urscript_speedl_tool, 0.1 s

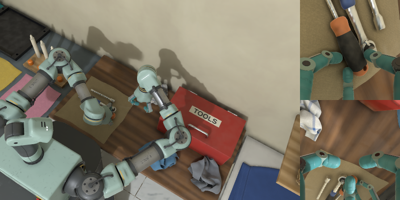R 76 1103 640, 0 100 0, -50 0 -87, 34, tips 0 -25 132, 21 12 132, -22 13 132. L -95 1206 623, 18 88 44, 34 -47 81, 33, tips 0 35 147, 21 -11 145, -11 -11 145. Base. Camera 1232, 9 85 52, 99 -10 0

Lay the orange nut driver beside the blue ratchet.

speedl(in_tool([0.000, 0.000, 0.000, 0.00, 0.00, 0.00]), a=5) # right
rq_move(193) # right
set_thumb([0.000, 0.000, 0.000]) # right
set_index([0.000, 0.000, 0.000]) # right
set_middle([0.000, 0.000, 0.000]) # right
speedl(in_tool([0.000, 0.000, 0.000, 0.00, 0.00, 0.00]), a=5) # left
rq_move(162) # left
set_thumb([0.000, 0.000, 0.000]) # left
set_index([0.026, -0.017, 0.005]) # left
set_middle([-0.077, -0.028, 0.005]) # left
set_base([0.000, 0.000, 0.00])
